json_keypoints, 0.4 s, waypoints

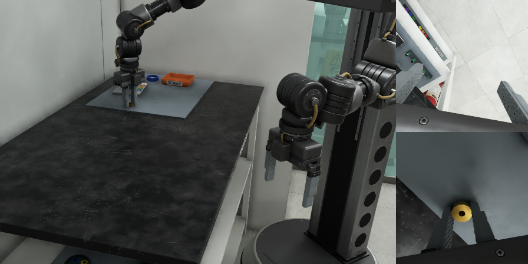R 564 -482 804, 0 1 -100, -95 -32 0, 26. L 549 348 880, 0 0 -100, 0 100 0, 110. Base. Camera 1145 935 1348, -49 -78 -39, -86 51 4
{"right": {"points": [563.4, -482.8, 923.9, 585.5, -474.7, 804.0, 541.8, -489.7, 803.8]}, "left": {"points": [548.7, 348.4, 1000.0, 548.7, 413.4, 880.0, 548.7, 283.4, 880.0]}, "base": [0.0, 0.0, 0.000]}

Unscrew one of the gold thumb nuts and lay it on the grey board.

{"right": {"points": [564.4, -483.5, 921.7, 594.4, -472.7, 801.8, 534.6, -493.1, 801.6]}, "left": {"points": [549.2, 347.8, 1000.0, 549.2, 412.8, 880.0, 549.2, 282.8, 880.0]}}
